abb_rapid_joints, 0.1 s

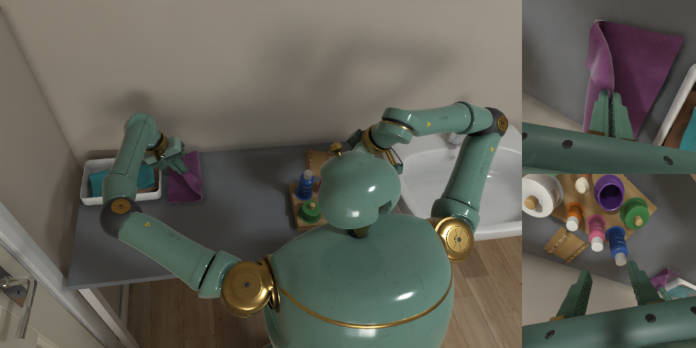R joints 139 43 -75 133 -102 104 -157, 408 -99 221, 32 26 -91, -64 77 0, 48. L joints -59 128 74 71 156 -99 37, 621 315 50, -7 -44 -89, 13 88 -45, 4. Torso joints 140. Base. Camera -149 337 996, 58 -21 -79, -27 -96 6
T_ROB_R: MoveAbsJ [139.4,43.3,-74.6,132.5,-101.7,103.6,-157.5], vmax, fine, tool0;
T_ROB_R: g_MoveTo 48.3;
T_ROB_L: MoveAbsJ [-58.7,128.5,74.0,71.0,155.8,-99.0,37.2], vmax, fine, tool0;
T_ROB_L: g_MoveTo 3.9;
Set_torso [139.5];
Set_base [0.0,0.0,0.0];

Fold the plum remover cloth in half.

T_ROB_L: MoveAbsJ [-60.5,128.1,74.0,66.9,158.0,-100.4,33.3], vmax, fine, tool0;
T_ROB_L: g_MoveTo 1.5;
